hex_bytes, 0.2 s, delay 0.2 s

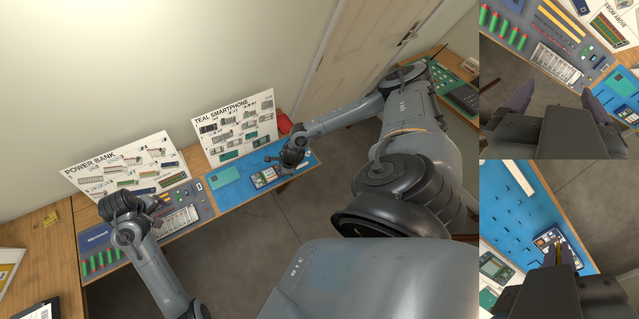R 203 812 295, 0 100 0, 7 0 -100, 12. L -317 680 79, 0 100 0, 62 0 79, 94. Base. Head -52 66. Camera 902, 0 91 41, 100 0 0

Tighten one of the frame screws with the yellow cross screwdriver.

8008068028057EE791EA0800800800800800800000800800800800800
